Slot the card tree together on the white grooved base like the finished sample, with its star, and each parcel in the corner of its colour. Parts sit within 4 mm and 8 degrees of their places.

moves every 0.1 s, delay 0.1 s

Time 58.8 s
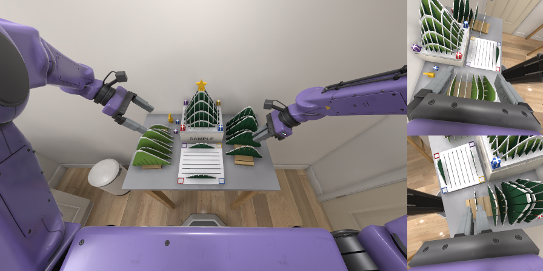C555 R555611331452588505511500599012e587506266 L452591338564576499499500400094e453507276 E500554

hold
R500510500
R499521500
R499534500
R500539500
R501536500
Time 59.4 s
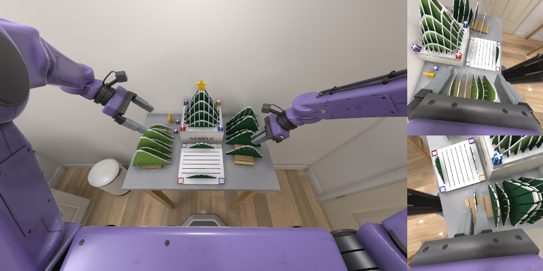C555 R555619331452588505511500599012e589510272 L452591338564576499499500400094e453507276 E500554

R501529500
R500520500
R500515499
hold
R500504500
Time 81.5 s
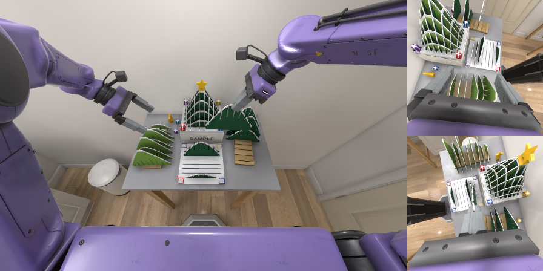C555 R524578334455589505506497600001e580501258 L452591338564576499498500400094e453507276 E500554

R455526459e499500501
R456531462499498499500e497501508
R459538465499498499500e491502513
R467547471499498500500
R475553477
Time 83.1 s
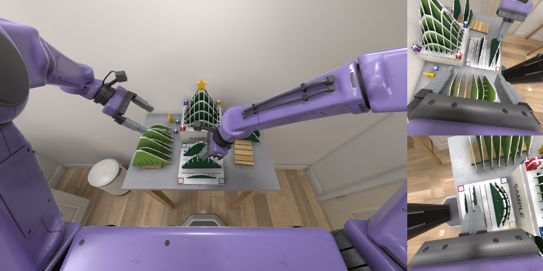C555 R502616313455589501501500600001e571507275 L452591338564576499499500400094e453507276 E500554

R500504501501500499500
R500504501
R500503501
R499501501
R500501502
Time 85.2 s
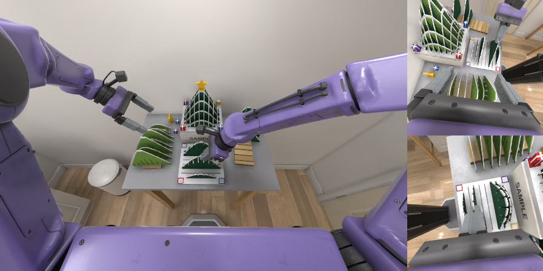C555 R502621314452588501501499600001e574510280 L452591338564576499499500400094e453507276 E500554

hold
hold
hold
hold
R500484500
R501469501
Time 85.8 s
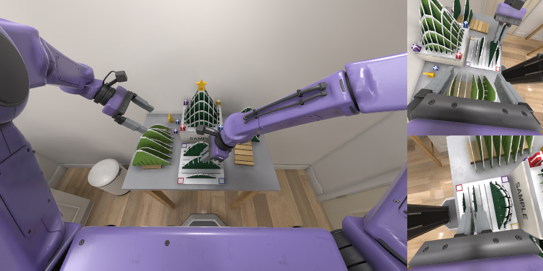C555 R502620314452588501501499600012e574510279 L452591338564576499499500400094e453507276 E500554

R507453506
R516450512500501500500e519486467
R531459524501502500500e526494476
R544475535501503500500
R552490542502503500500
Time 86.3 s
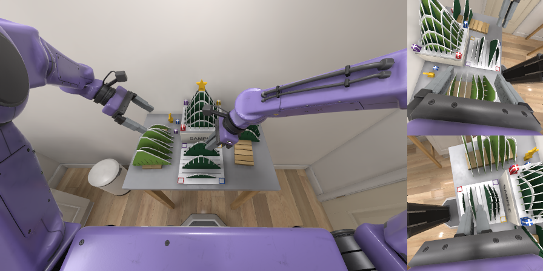C554 R511602321452588503503498600012e582505268 L452591338565576499498500400094e453507276 E500554

R555497545
R555500544502502499500
R555500544502503499500
R555500544503503499500
R555500544503503499500
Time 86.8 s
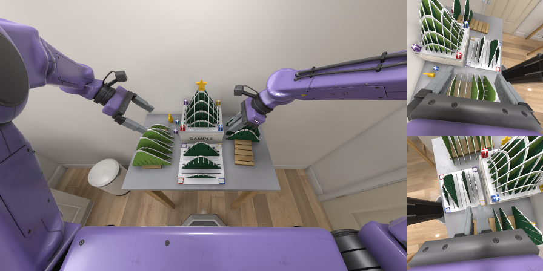C555 R533601338452588507507496600012e591509269 L452591338564576499499500400094e453507276 E500554

R555501544502503499500e520518513
R553501542502503499500e518519514
R544501535502503500500e514516512
R532501525e508511509
R517500514e504506506
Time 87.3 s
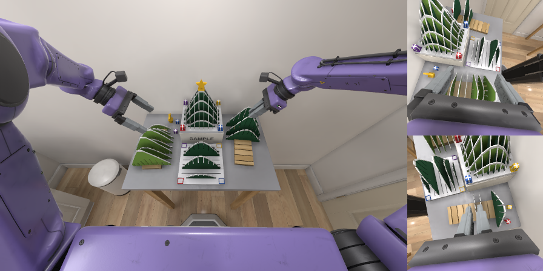C555 R556601356453587512511493599012e599517275 L452591338564576499499500400094e453507276 E500554

hold
hold
hold
hold
hold
R500510500
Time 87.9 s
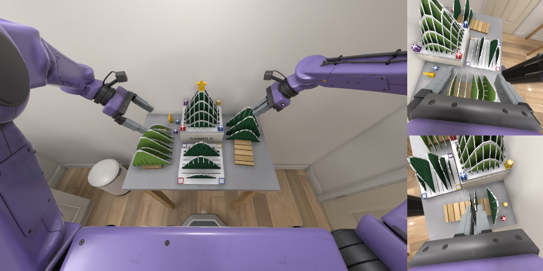C555 R558601357453587512511492599012e600518276 L452591338564576499499500400094e453507276 E500554

R500519501
R500525501
R500523502
R500519501
R500515501
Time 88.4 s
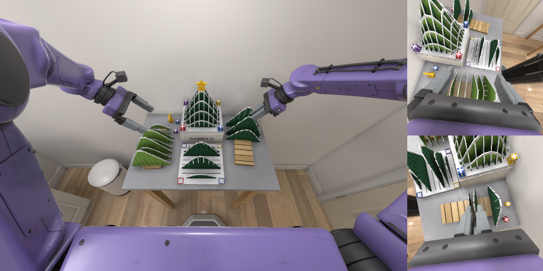C555 R558610358453587512511492599012e600521279 L452591338564576499499500400094e453507276 E500554

R500509500
hold
hold
hold
R500500500500500499487
hold
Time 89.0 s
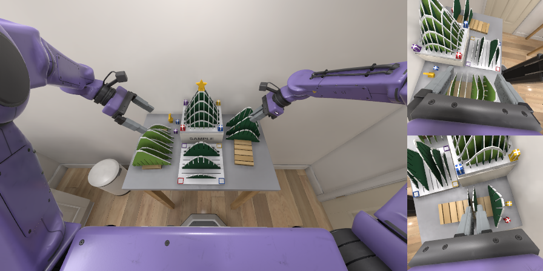C555 R558612358453587512511492599011e600522281 L452591338564576499499500400094e453507276 E500554

hold
R500500500500500500500
hold
hold
R500488499
R499476498
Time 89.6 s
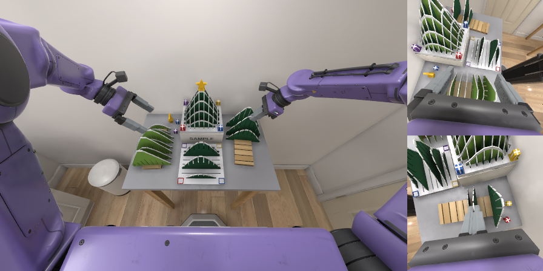C555 R558612358453588512511492599001e600522280 L452591338564576499499500400094e453507276 E500554

R499463497
R499459495
R498456495e500487482
R497456495
R494456494
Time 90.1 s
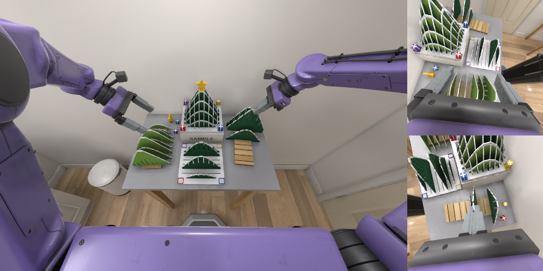C555 R558598357454588513511492599001e599516275 L452591338564576499498500400094e453507276 E500554

R491457492
R486458490499499500500
R482460487
R475461484499498500500
R469462480499498500500
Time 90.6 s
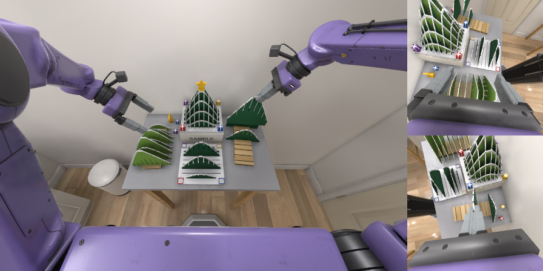C555 R552577353453588512511493599001e595509266 L452591338564576499498500400094e453507276 E500554

R459465476498498499500
R451469472498497499500e481487484
R444476468497497499500e479488486
R442483467497497499500e479489488
R441492467497497499500e477490491
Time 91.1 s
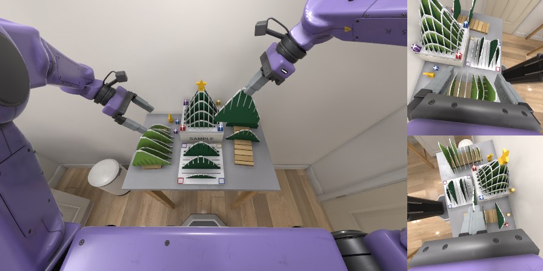C555 R533563341455589507507495600001e586503259 L452591338564576499499500400094e453507276 E500554

R441502467497497499500e480493496
R444516469497497500500e489499506
R449530472498497500500e497504515
R459545478498498500500e497506521
R470556484e492506522
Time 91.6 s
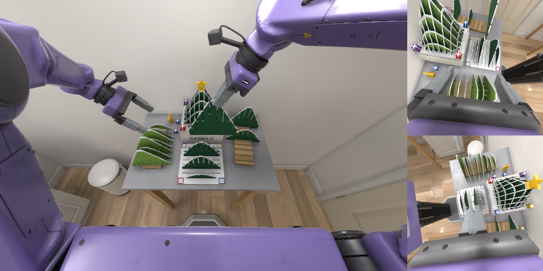C555 R508569328456590502502499600001e581502262 L452591338564576499499500400094e454507276 E500554

R482564490499499500500e490506523
R491567494
R497564498
R500558500
R501546501
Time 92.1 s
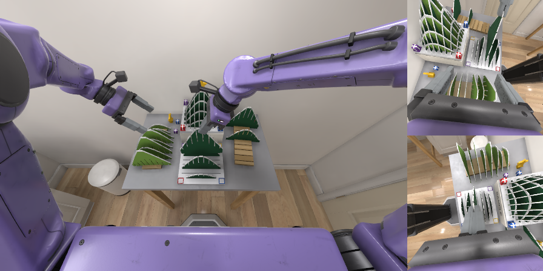C555 R501596324456590500501500600001e576506273 L452591338564576499499500400094e453507276 E500554

R501534500
R501519500
hold
hold
hold
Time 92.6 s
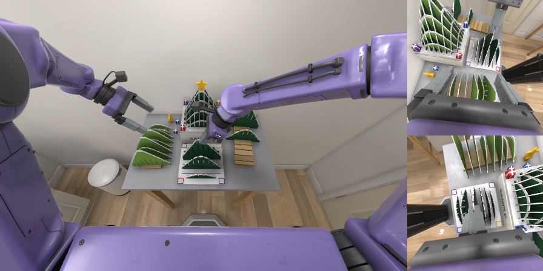C555 R501607324456590500501500600001e574508277 L452591338564576499499500400094e453507276 E500554

hold
R500501500
R500503500501500501500
R500504500
R500503501
hold
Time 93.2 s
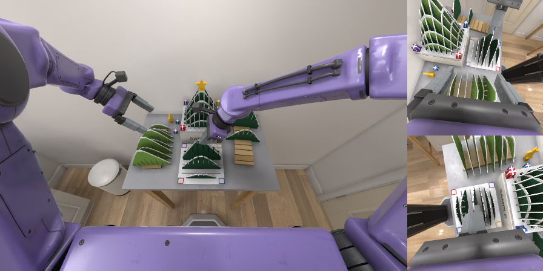C555 R501608324456590501501499600001e574508277 L452591338564576499499500400094e453507276 E500554

R499500502
R499501501
R499501500
R499502499
R498502499
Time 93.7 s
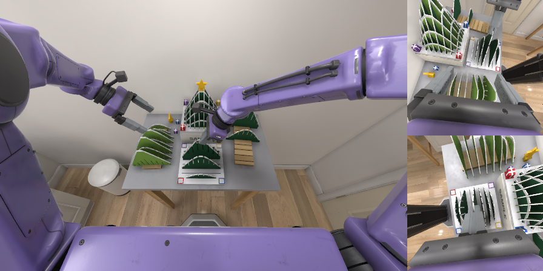C555 R501609325455589501501499600001e574509278 L452591338564576499499500400094e453507276 E500554

R498503499
R500504499500500501500
R502506499
R504507499499500502500
R504508500499500502500
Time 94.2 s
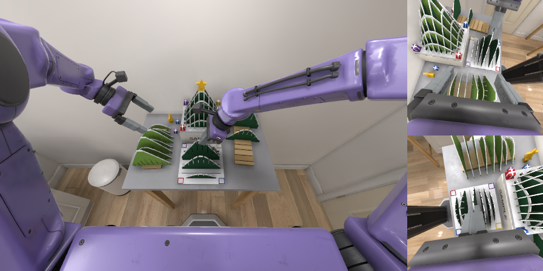C555 R501609325453588502502499600001e576510279 L452591338564576499499500400094e453507276 E500554

R503509500
R499499501
R498498500
hold
hold
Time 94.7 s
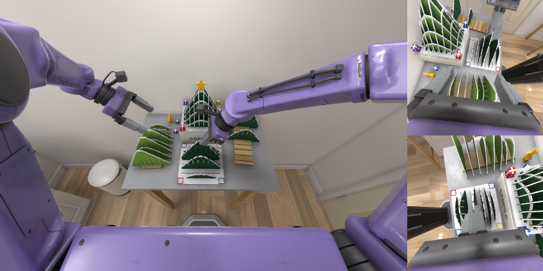C555 R502610324452588501501500600001e577510279 L452591338564576499499500400094e453507276 E500554

hold
hold
R501499500
R501497500500500498500
R500495500500500497500
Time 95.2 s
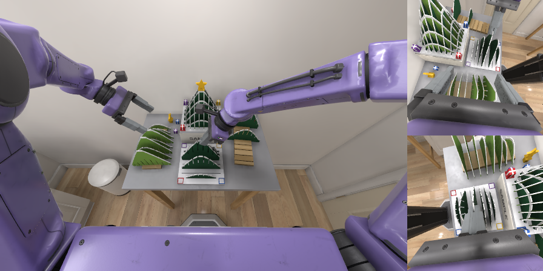C555 R502609325452588501502500600001e577510279 L452591338564576499499500400094e453507276 E500554

R500494500500500495500
R499495499500500496500
R499498500
R500501500
hold
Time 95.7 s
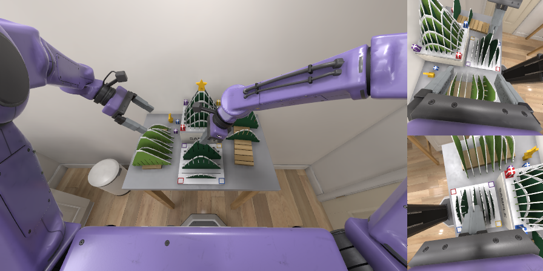C555 R502607325456590501502499600001e574508277 L452591338564576499499500400094e453507276 E500554

R501502498
R500501497
R499501497
R498501500
hold
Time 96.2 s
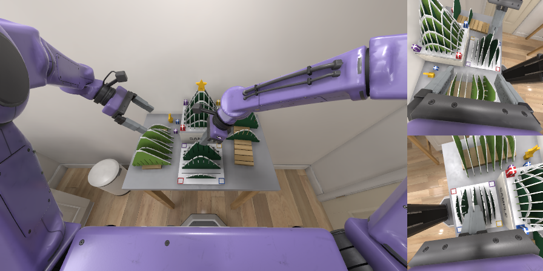C555 R502608324456590501502499600001e573508277 L452591338564576499499500400094e453507276 E500554

R498502502
hold
R500504501500500501500
R502505500500500502500
R504507500500500502500
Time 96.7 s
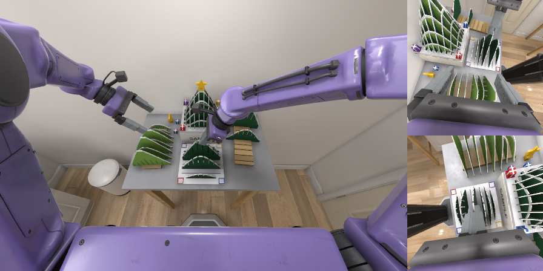C555 R501609325455589501502500600001e575509278 L452591338564576499499500400094e453507276 E500554

R505507500500500502500
R504508500
R500500500
hold
hold
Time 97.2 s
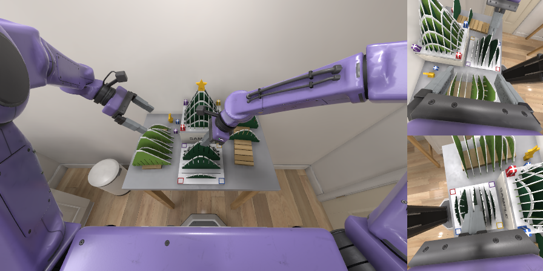C555 R502610324453588501501500600001e576510278 L452591338564576499499500400094e453507276 E500554

hold
hold
hold
R501500500
R501498500
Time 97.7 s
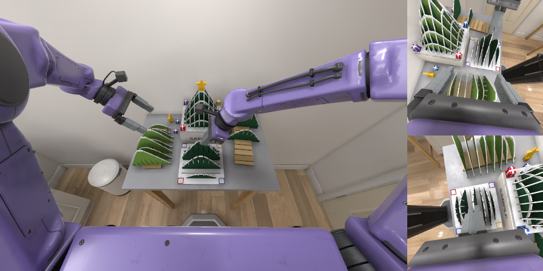C555 R502609324453588501501499600001e576509278 L452591338564576499499500400094e453507276 E500554

R500496499500500498500
R498494498500500497500
R497495498500500496500
hold
R499501501
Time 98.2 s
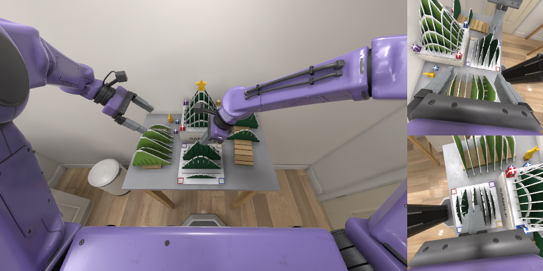C555 R502608324456590501502499600001e573508276 L452591338564576499499500400094e453507276 E500554

R500502502
hold
R500501503
hold
R499501501
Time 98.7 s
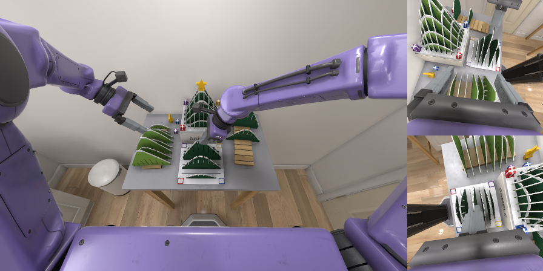C555 R501608325456590501502500600001e573508277 L452591338564576499499500400094e453507276 E500554

R499501499
R498502498
hold
R500503498500500501500
R502504499500500502500
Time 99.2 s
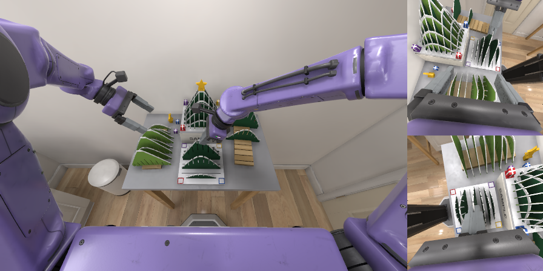C555 R501609325456590501502499600001e573508278 L452591338564576499499500400094e453507276 E500554

R504505500500500503500
R504505500500500503500
R504506500
R502505500
R501505500
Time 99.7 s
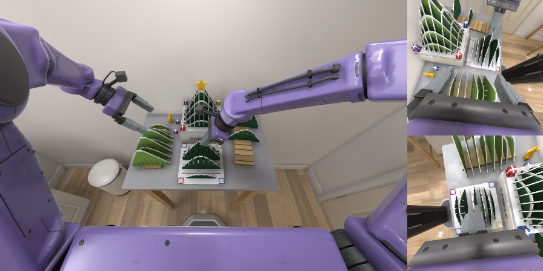C555 R502611324453588502502499600001e576510279 L452591338564576499499500400094e453507276 E500554

R500504500500500500500
hold
hold
hold
R500500500
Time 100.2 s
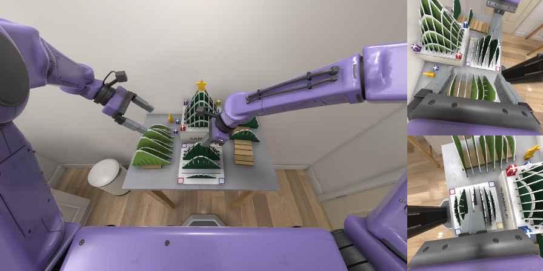C555 R503612324452588502502499600001e577510280 L452591338564576499499500400094e453507276 E500554

hold
hold
hold
R500500500500500500511
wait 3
R500487500
R501473500
R506457504
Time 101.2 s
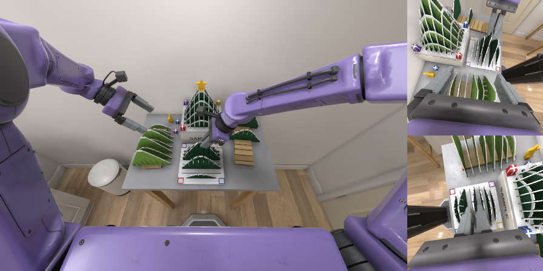C555 R503610324452588501502499600012e577509277 L452591338564576499499500400094e453507276 E500554

R512453509
R525462520501501500500
R536478531501502500500
R545494539501503500500
R548503542502502500500e522514511
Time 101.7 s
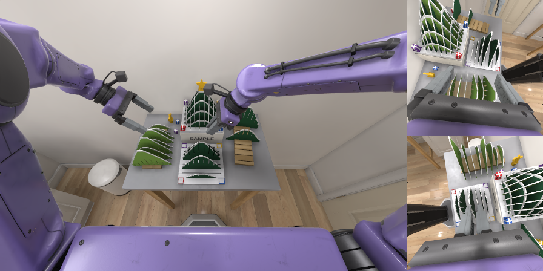C554 R512594332452588503503498600012e584507272 L452591338565576499499500400094e453507276 E500554

R548507542502502500500e522516513
R548508541502502499500e520517514
R548508541502503499500
R549508541502503499500
R549508542503503500500
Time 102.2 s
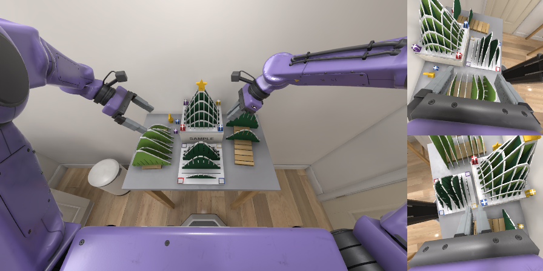C555 R533597350453588507507495600012e593515278 L452591338564576499499500400094e453507276 E500554

R549507542
R548507541503503500500
R545506539
R537505532502502500500
R527504523
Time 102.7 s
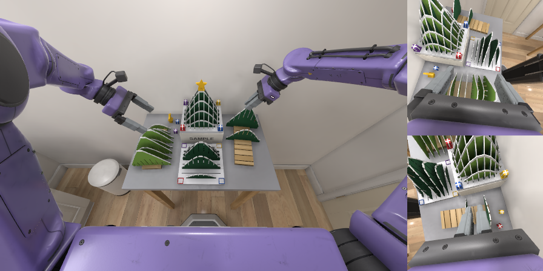C555 R554600368453587512510492599012e597524285 L452591338564576499499500400094e453507276 E500554

R514503512501501499500
R505501505501501499500
hold
hold
hold
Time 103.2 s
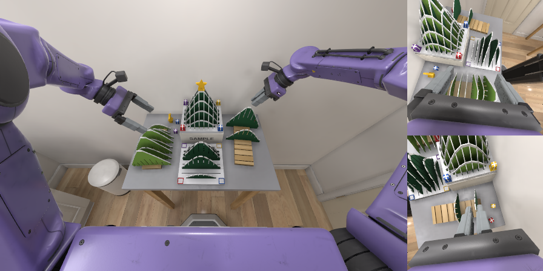C555 R560601372453588513511491599012e597526287 L452591338564576499499500400094e453507276 E500554

hold
R500510501
R500519501
R500525501
R500523502e504512507
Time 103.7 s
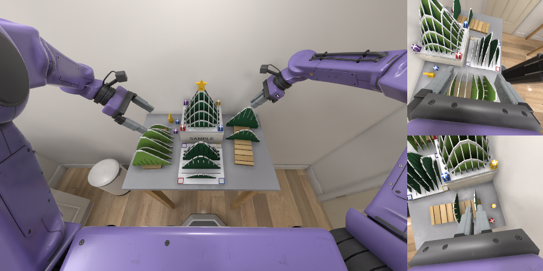C555 R559606373453588513511491599012e597528288 L452591338564576499499500400094e453507276 E500554

R500519502e504511506
R500515501e503509505
R500509500e501504503
Re500502502
R500501500
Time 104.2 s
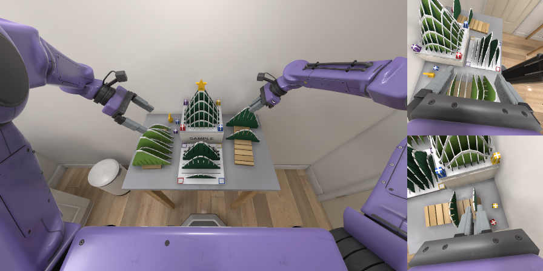C555 R559612373453588513511491599012e598531290 L452591338564576499499500400094e453507276 E500554

hold
hold
R500499500500500500487
hold
hold
R500500500
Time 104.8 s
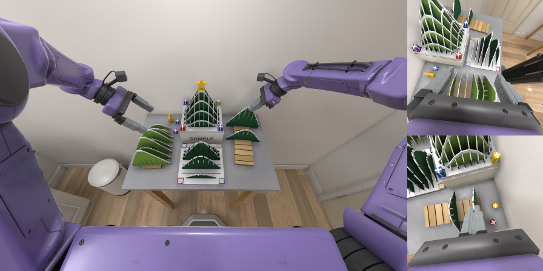C555 R560612373453588513511491599001e598531290 L452591338564576499499500400094e453507276 E500554

hold
hold
R500489499
R500476497
R498458495
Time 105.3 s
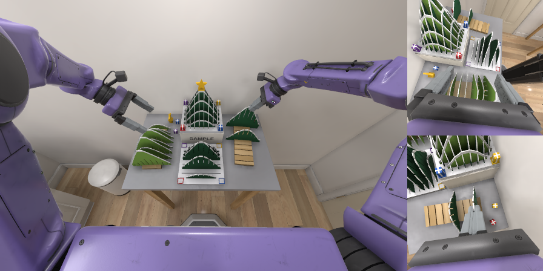C555 R560609373453588513512491599001e598529289 L452591338564576499499500400094e453507276 E500554

R495447491
R489441486499499500500
R482441479
R473447472498498500500
R466454467e493474473
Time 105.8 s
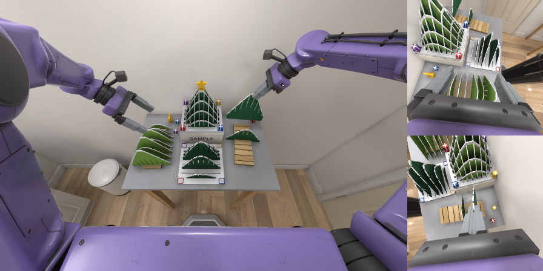C555 R554585366454588512511492599001e596518279 L452591338564576499498500400094e453507276 E500554

R460463462498498499500e492477474
R456470459498498499500
R454474457497497499500
R452476457497497500500
R452476457497497500500
